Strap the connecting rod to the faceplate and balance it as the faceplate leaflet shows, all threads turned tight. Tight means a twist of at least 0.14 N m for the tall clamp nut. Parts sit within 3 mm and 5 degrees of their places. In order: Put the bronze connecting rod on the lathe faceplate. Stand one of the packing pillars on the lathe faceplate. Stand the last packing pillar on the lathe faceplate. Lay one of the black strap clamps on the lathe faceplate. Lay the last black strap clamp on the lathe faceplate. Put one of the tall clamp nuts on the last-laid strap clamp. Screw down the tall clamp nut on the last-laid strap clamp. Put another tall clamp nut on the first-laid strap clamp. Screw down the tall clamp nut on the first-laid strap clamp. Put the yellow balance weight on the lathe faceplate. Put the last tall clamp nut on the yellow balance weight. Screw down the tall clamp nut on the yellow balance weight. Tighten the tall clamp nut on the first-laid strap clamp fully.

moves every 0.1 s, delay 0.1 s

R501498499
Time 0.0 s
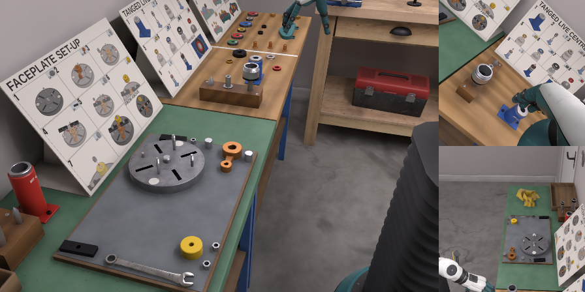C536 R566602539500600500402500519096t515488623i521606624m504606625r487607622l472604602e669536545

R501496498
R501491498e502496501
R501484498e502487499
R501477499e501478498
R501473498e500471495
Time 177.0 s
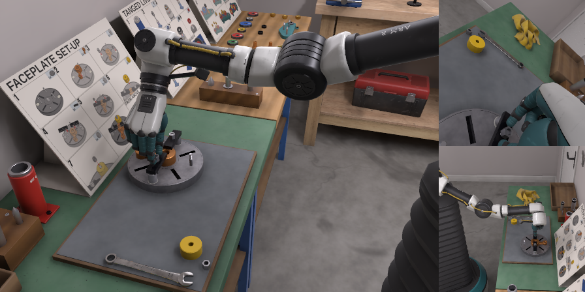C536 R466634429500600500474500403008t515531625i515564626m506544574r490540566l479539559e541576420

R502497498500503500500t500506500i500494500
R502497498500507500500t500506500i500494500
R502497499500514500500t501504499i501496499
R503498499500522500500t501510497i501492497m500499499r500500498l500500499
R502498499500533500500t502515494i502487494m500500497r500500497l501500497
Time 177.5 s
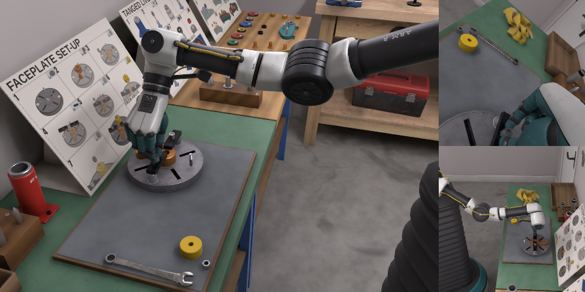C536 R466633429500600501462501407002t514535625i516559626m506544574r490540566l479539559e545581422

R502498499500541500500t502515494i502486494
R502498498500546501500m500500497r500500497l501501497
R502497498500548501500m500500497r500500497l501500498
R502497498500550501500m500500497l500500498
R502497499500551501500m500500497r500500497l500500498
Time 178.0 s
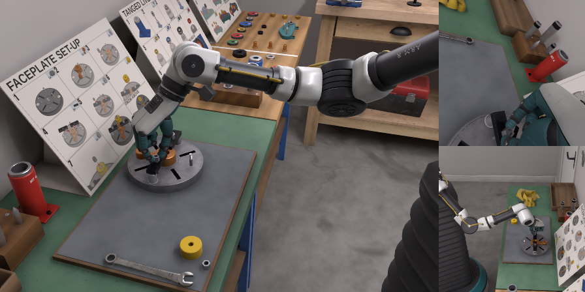C536 R467634429501600500408501460000t513537624i516560625m506544569r490540561l479539555e566595430

R501497499500553501500
R501497499501555500500t504512496m500500497r500501497l500501498
R501497499501558500500
R501497499501560500500
R502497499501560500500m500500497r499501499l500501499
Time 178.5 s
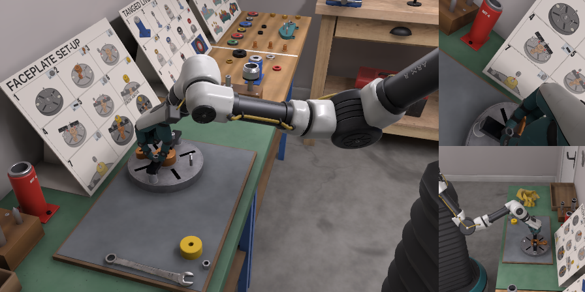C536 R467634429500600499408501538000t515537624i516560625m506544566r491541557l479540552e568604419

R502497499501560499500
R501497498501560499500
R501497498501560499500m500501499r500501499l500501499
R501497498501558499500
R502497499501552498500
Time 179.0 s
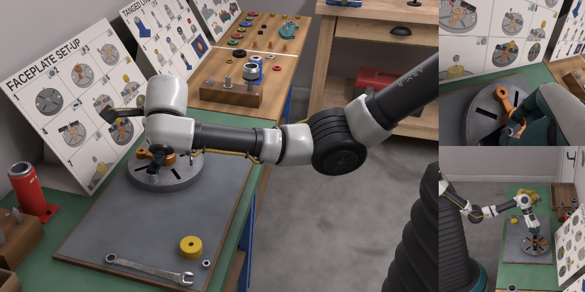C536 R467634429499600499489501599001t516537624i516559625m506545563r490542556l478542551e549599395

R502497499501545499500
R502497499501539499500
R502497499501527500500
Rt500513495r500501500
R502497499500503500500
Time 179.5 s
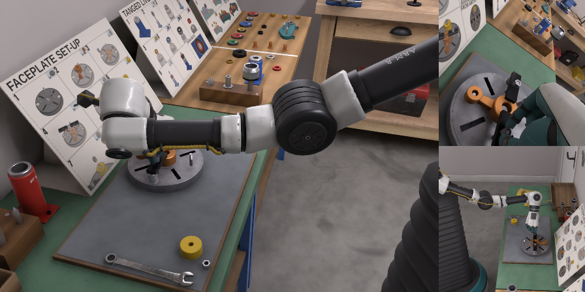C536 R467634429500600500542500591001t516536624i516559625m506545562r490542556l478542551e536584389

hold
hold
hold
R503496499500495500500t500508498i501492498
R503496499500488500500t500501500i500499500
R503496499500475500500t500498500i500501500
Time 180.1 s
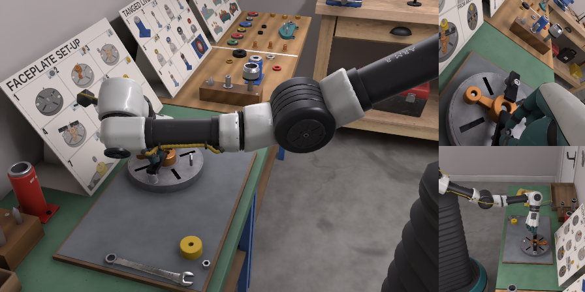C536 R467634429500600500541500591001t516536624i516559625m506545562r490543556l478542551e536584390

R503497500500464500500t500496500i500504500
R503498500500454500500
R502498500500447500500
R501498500500443501500t500498500m500500502r500499502l500499501
R501499500500441501500t499498500m500498506r500500504l501497503
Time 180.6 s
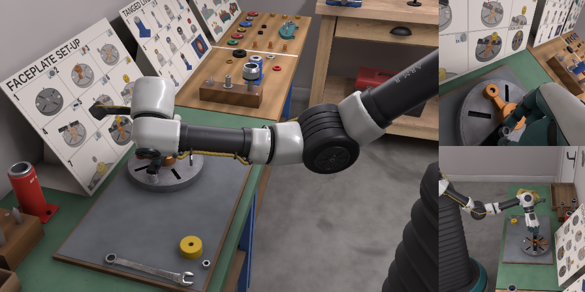C536 R467633429501600500474500596008t516531624i516563625m506545563r490543556l478542551e555603398

R501499499500440500500m500499504r500499504l500499504
R501498499500440500500m500499507r500498506l500499503
R501497499499440500500r500498505l500499505
R501498499499440501500i499500500m500501504r500499504
R501498499499442501500m500500502l501500504
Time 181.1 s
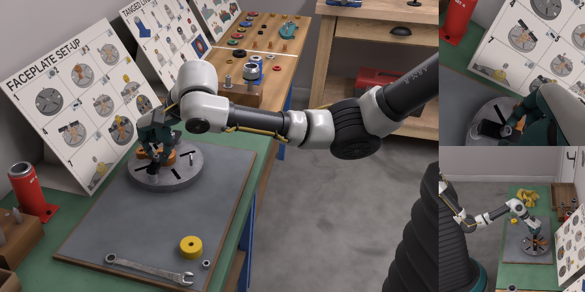C536 R467633429501600501409501541009t515530624i516564625m506544570r490540563l478540556e567605415

R501498499499445500500m500500502r500500502l501500502
R500498500498448500500r500500501
R500497500498449500500m500500502
R500498500498450500500
R500498500499453500500
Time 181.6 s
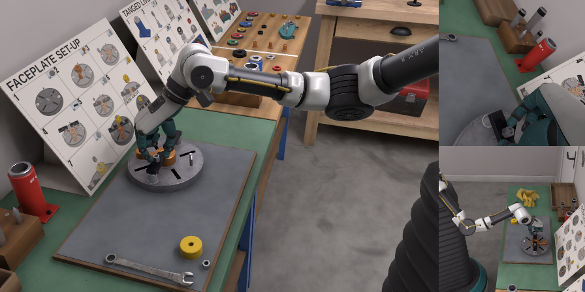C536 R467634429500600501411501455009t515530624i515565626m506544573r490540566l479539560e566595431

R500498500499458500500
R500498499500460500500
R501497498500470500500
R502497497500483500500
hold
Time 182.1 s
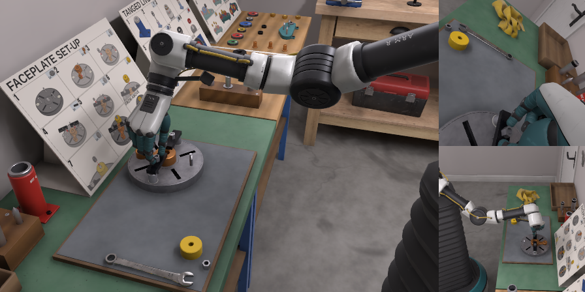C536 R467634429500600500459500409009t515530624i515564626m507544574r490540566l479539560e547583424

hold
hold
hold
hold
hold
R501498499
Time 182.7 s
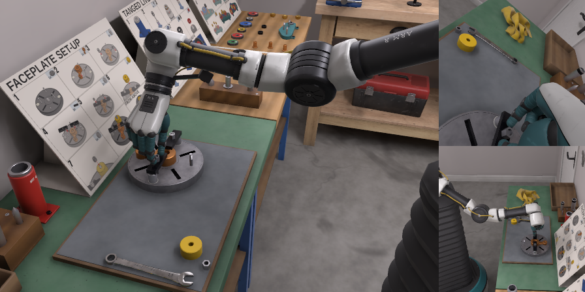C536 R467634429500600500463500407009t515530624i515564626m507544574r490540566l479539560e546582423

hold
hold
Rt500501500i500498500
R501498499t500505500i501494500
R500498498500502500500
R500498498500504500500t500505500i501494500
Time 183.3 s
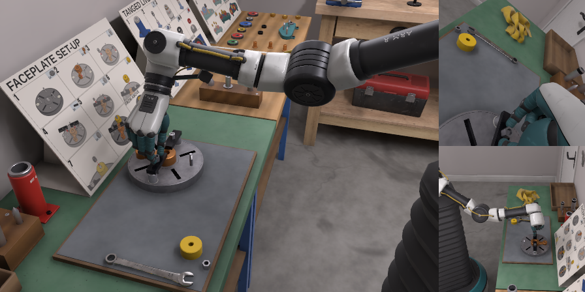C536 R467634429500600500463500407005t515532624i516561626m507544574r490540566l479539560e546581423

R501498499500507500500t500504500i500500499
R502498500500513500500t500504499i500496499
R502498500500522501500t500509497i501490497m500500497r500500498l500500498
R502498499500533500500t501513495i502484495r500500497
R502498499500543500500m500500497l501500497
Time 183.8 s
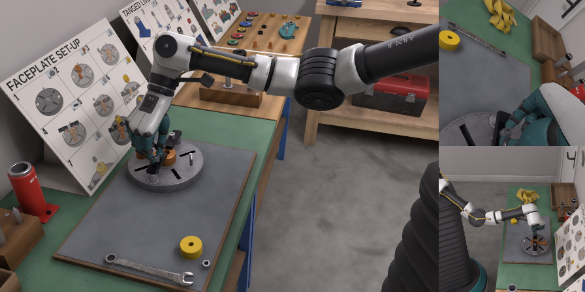C536 R466634429500600500444500417001t515535624i516559626m507544573r490540565l479539559e551586426

R502498499500548500500t502514495i503484494m500500497r500500497
R502498499500549501500m500500497r500500497l501501497
R502498498500550501500m500500497
R502498498500552500500m500500497r500500497l500500498
R502498498500554500500m500500497l500500498
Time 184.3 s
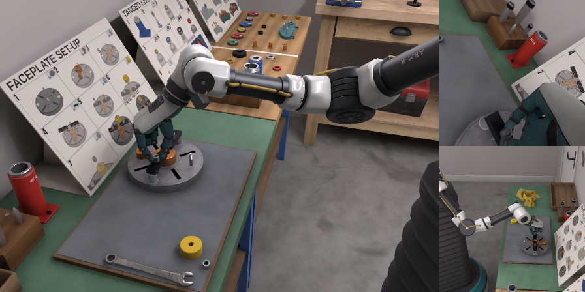C536 R467634429500600499401500489000t514536624i516558626m507544568r490540560l479540554e569599427

R502498498501556500500t504513496m500500497r500501497l500500498
R501498498501557500500
R501498498501557499500m500500497l500501498
R501498498501557499500m500501498r499501499
R501498498501557499500
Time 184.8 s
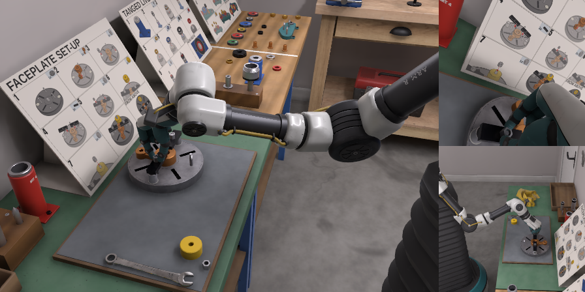C536 R467634429499600499425500566001t515535624i516558626m507544564r491541557l479540552e565606411

R501498498501557499500
R501498498501557499500i502485495m500500499r500501499l500501500
R501498498501555499500
R501498497500548499500
R500498498500543499500
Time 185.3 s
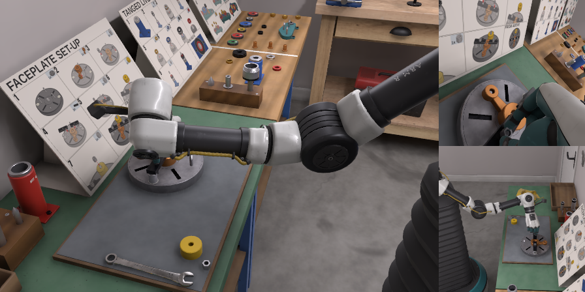C536 R467634429499600500513500599001t514535624i516558626m507545562r490543556l478542551e544594392

R500498498500534499500
R501498498500520499500t505515495
R501498498500508499500
hold
hold
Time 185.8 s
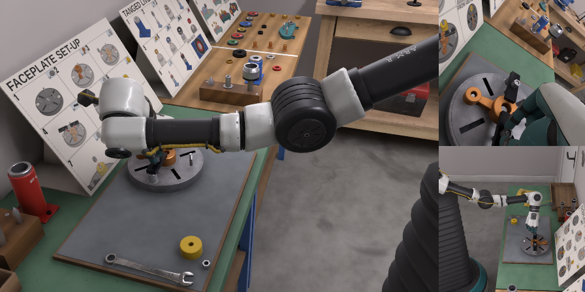C536 R467634429500600500543500590001t515535624i516558626m507545562r490543556l478542551e535583390

R501497498499494500500t504513496i502488495
R502496498499488500500t502505499i501495499
R502497499500475500500t500499500i500501500
R501497499500463499500t499497500i499502500
R502498499500453499500t499495500i499504500
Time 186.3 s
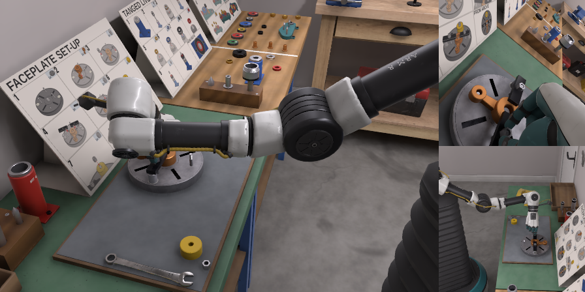C536 R467634429500600500516500599004t515533624i516560626m507545562r490543556l478542551e543593392

R502497499500447500500t499494500i499506499m500499504r500499502l500499501
R502498499500442501500t500497500r500498506l501498505
R502498500500439501500i500502499m500499508l500499504
R501498500500438500500m500500504l500499503
R501498499500438500500i500499500r500500502l500500502
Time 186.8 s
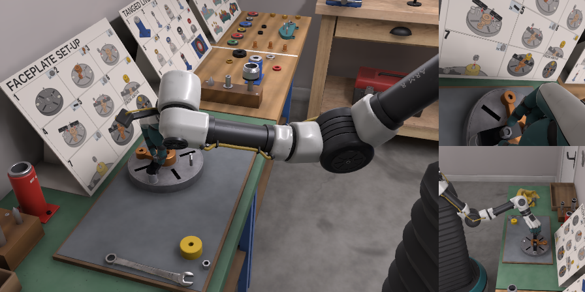C536 R467634429501600500430500572010t515529624i515565625m507543569r490541562l478540555e562606406

R501498499499439501500m499500502r500500502
R501498499499440501500m499501503r500500502l501500502
R501497500499442500500m500500502r500500502
R500497499499445500500m500500502r500500502l500500502
R500497499499448500500m500500502
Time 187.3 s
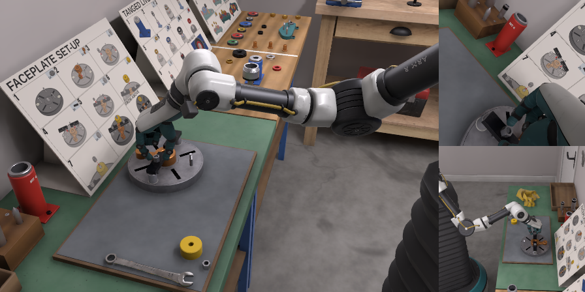C536 R467634429501600501401501483010t515529624i515565625m506544572r490540565l479540558e569599428

R500498500498450500500m500500502r500500501
R500498501499451500500l501499501
R500498500498454500500m500500501
R500497499499461500500
R500497498499468500500
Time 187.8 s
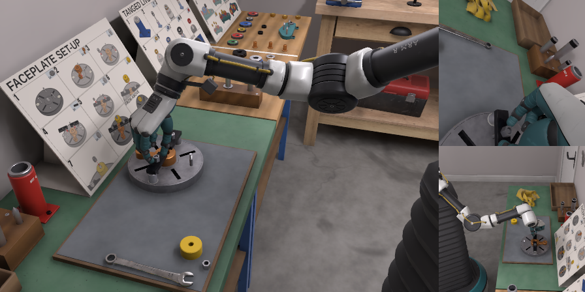C536 R467634430500600500436500424010t515529624i515565625m506544574r490540566l479539560e559590429

R501498498500472500500
R502498499500473500500
R502498499500479500500
R502497498500488500500
hold
